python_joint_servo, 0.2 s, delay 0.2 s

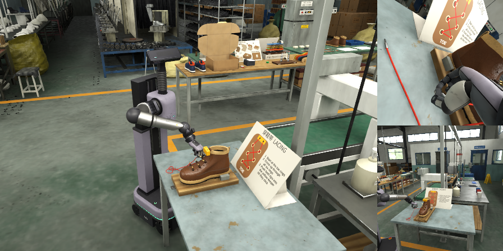R joints 123 56 49 119 -116 -50 68, 506 -144 59, 0 1 -100, 100 9 0, 0, tips 14 33 91, 16 44 92, 5 37 56, -8 35 50. Torso joints 677. Base. Camera 1423 -1220 968, -61 66 -44, 74 68 -1
arm.servo_j([2.141, 0.969, 0.857, 2.071, -2.024, -0.874, 1.193])
arm.gripper.move(0.000)
arm.move_thumb(0.014, 0.033, 0.091)
arm.move_index(0.016, 0.044, 0.092)
arm.move_middle(0.005, 0.037, 0.056)
arm.move_ring(-0.008, 0.035, 0.050)
torso.move(0.677)
base.move(0.000, 0.000, 0.000)

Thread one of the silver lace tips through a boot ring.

arm.servo_j([2.014, 0.937, 0.810, 2.022, -2.197, -0.785, 1.288])
arm.move_thumb(0.015, 0.037, 0.089)
arm.move_index(0.017, 0.040, 0.090)
arm.move_middle(0.005, 0.037, 0.057)
arm.move_ring(-0.008, 0.035, 0.051)
